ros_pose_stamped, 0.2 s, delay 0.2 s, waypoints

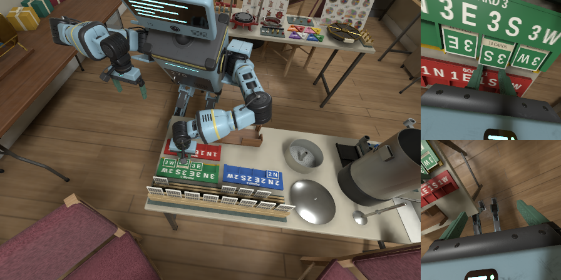R 409 -140 243, 0 0 -100, 0 -100 0, 110. L 518 139 27, -7 -1 -100, 19 -98 0, 34. Base. Camera 923 343 833, -55 -12 -83, -30 95 6
right_pose: {position: {x: 0.4088, y: -0.1404, z: 0.2425}, orientation: {x: -1.000, y: 0.000, z: 0.000, w: 0.000}}
right_gripper: {position: 0.1100}
left_pose: {position: {x: 0.5179, y: 0.1385, z: 0.0269}, orientation: {x: 0.995, y: 0.096, z: -0.033, w: 0.003}}
left_gripper: {position: 0.0339}
base: {forward: 0.0000, left: 0.0000, turn_left: 0.000}

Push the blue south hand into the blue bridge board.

right_pose: {position: {x: 0.4088, y: -0.1404, z: 0.2424}, orientation: {x: -1.000, y: 0.000, z: 0.000, w: 0.000}}
left_pose: {position: {x: 0.5280, y: 0.1397, z: 0.0269}, orientation: {x: 0.995, y: 0.097, z: -0.031, w: 0.002}}
base: {forward: 0.0001, left: -0.0004, turn_left: 0.000}
